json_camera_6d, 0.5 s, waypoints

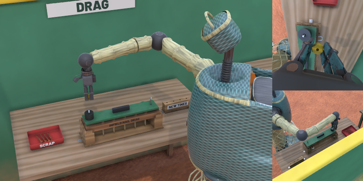R -281 30 2085, 1 86 50, -15 -50 85, 32. Camera 2116, 0 -86 -51
{"arm": {"position": [-0.281, 0.030, 2.085], "rotation": [-0.988, 0.088, -0.127, -0.154, -0.497, 0.854], "gripper": 0.032}}

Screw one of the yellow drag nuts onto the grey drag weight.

{"arm": {"position": [-0.279, 0.089, 2.048], "rotation": [-0.971, 0.128, -0.202, -0.239, -0.485, 0.841], "gripper": 0.000}}
